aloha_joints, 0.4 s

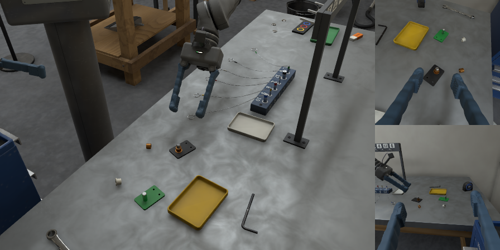R joints 34 59 -58 136 13 -18 -134, 466 -38 1050, 56 82 -7, 82 -55 15, 124. L joints 36 90 -53 125 -118 33 3, 510 350 956, 64 -37 -67, -51 -86 -1, 55. Camera 1202 269 1486, -76 9 -64, 13 99 -2
[0.633, 1.566, -0.924, 2.176, -2.055, 0.583, 0.052, 0.44, 0.597, 1.024, -1.006, 2.371, 0.230, -0.311, -2.337, 1.00]

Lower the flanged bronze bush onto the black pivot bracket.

[0.618, 1.633, -0.934, 2.201, -1.983, 0.525, 0.027, 0.44, 0.595, 1.023, -1.005, 2.372, 0.230, -0.313, -2.336, 1.00]
